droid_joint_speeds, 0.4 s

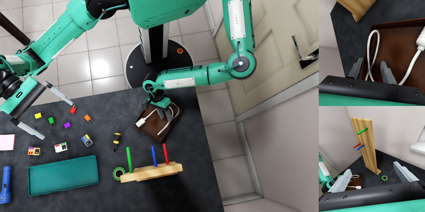R joints 8 60 46 118 -80 88 -14, 459 -484 482, 74 51 -45, 58 -81 4, 110. L joints 78 -10 -117 95 37 -91 -119, 491 -144 49, 69 8 -72, -60 -50 -63, 46. Torso joints 665. Camera 669 -240 1092, -23 8 -97, 34 94 0

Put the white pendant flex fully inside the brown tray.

[0.00, 0.00, 0.00, 0.00, 0.00, 0.00, 0.00, 0.00, 0.08, 0.00, 0.09, 0.27, 0.09, -0.23, 0.09, 0.58, 0.000]
